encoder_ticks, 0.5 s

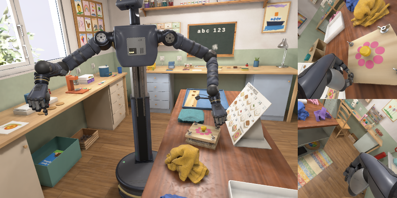R joints 27 57 -17 91 53 -66 11, 578 -445 294, 0 -1 -100, 100 0 0, 0, tips 21 44 80, 17 48 125, 6 43 74, -10 40 66, -22 39 60. L joints -4 66 -33 93 27 -26 37, 426 459 72, 0 12 -99, -100 8 1, 6, tips 15 -32 124, 15 -62 125, 7 -44 74, -10 -40 66, -21 -39 59. Torso joints 885. Base. Camera 1413 5 629, -94 4 -34, 6 100 -5
2353,2691,1853,3084,2649,1292,2174,0,21,44,80,17,48,125,6,43,74,-10,40,66,-22,39,60,1998,2801,1671,3103,2354,1752,2464,6,15,-32,124,15,-62,125,7,-44,74,-10,-40,66,-21,-39,59,885,0,0,2048

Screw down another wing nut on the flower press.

2353,2692,1854,3084,2649,1292,2174,0,21,44,80,17,48,125,6,44,74,-10,40,67,-22,39,60,2341,2900,1210,3043,2835,1979,1908,1,15,-35,123,16,-58,125,7,-44,69,-10,-40,60,-21,-40,55,885,0,0,2048
